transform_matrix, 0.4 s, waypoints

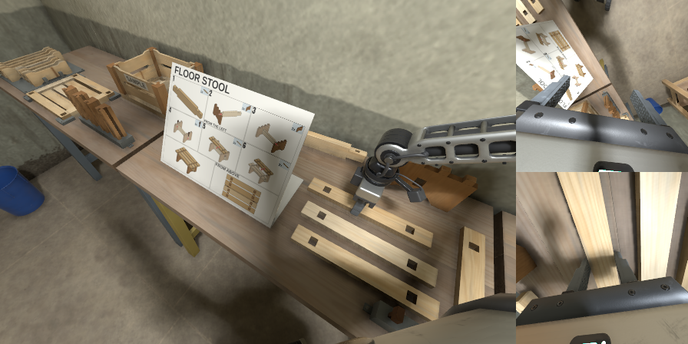R 370 -349 20, 0 0 -100, -69 72 0, 43. L 466 213 492, 0 0 -100, 0 100 0, 110. Base. Head -12 50. Camera 115 -16 533, 63 -13 -77, -21 -98 0
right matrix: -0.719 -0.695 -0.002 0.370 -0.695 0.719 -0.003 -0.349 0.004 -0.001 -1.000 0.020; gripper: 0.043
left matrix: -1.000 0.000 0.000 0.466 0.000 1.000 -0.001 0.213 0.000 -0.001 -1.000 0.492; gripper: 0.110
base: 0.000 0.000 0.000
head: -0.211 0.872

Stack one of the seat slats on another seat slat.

right matrix: -0.720 -0.694 0.000 0.332 -0.694 0.720 -0.003 -0.325 0.002 -0.002 -1.000 0.049; gripper: 0.033
left matrix: -1.000 0.000 -0.001 0.466 0.000 1.000 -0.001 0.213 0.001 -0.001 -1.000 0.492
base: -0.001 0.000 0.000
